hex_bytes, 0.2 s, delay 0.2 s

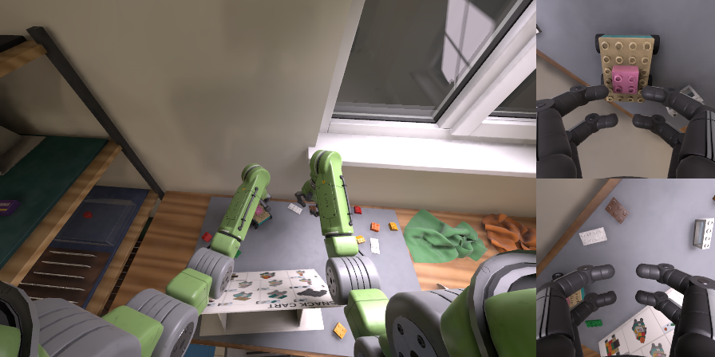R 166 699 402, -2 100 0, 71 1 -71, 23, tips 18 -19 131, 18 20 131, -18 19 131, -18 -20 131. L -59 772 454, -7 98 16, -80 4 -60, 35, tips 19 24 131, 18 -27 131, -18 -16 128, -18 16 128. Base. Camera 872, 0 79 61, 100 0 0

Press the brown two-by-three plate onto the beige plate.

8B87AC8898437D9C1DD1C80080080080080080080080080080080080072F96D6AB7CC83372EB9980080080080080E804800800800800800800800800800
